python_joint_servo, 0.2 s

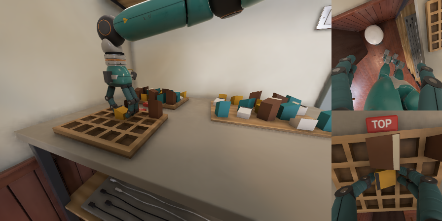R joints 113 41 -89 76 -81 77 17, 574 -63 843, 0 1 -100, -75 -66 0, 46, tips 0 -32 146, 12 31 147, -12 31 146. L joints 126 91 -59 136 -51 100 11, 300 220 1074, 1 0 -100, 38 -93 0, 126, tips 0 75 145, 12 -74 147, -12 -74 147. Torso joints 408. Base. Head -26 20. Camera 183 -41 977, 85 -41 -34, -44 -90 0
right.servo_j([1.979, 0.716, -1.560, 1.330, -1.415, 1.349, 0.298])
right.gripper.move(0.046)
right.move_thumb(0.000, -0.032, 0.146)
right.move_index(0.012, 0.031, 0.147)
right.move_middle(-0.012, 0.031, 0.146)
left.servo_j([2.192, 1.590, -1.031, 2.365, -0.887, 1.752, 0.196])
left.gripper.move(0.126)
left.move_thumb(0.000, 0.075, 0.145)
left.move_index(0.012, -0.074, 0.147)
left.move_middle(-0.012, -0.074, 0.147)
torso.move(0.408)
base.move(0.000, 0.000, 0.000)
head.move(-0.451, 0.348)

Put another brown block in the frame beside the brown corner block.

right.servo_j([2.001, 0.727, -1.549, 1.337, -1.400, 1.374, 0.298])
right.move_thumb(0.000, -0.033, 0.146)
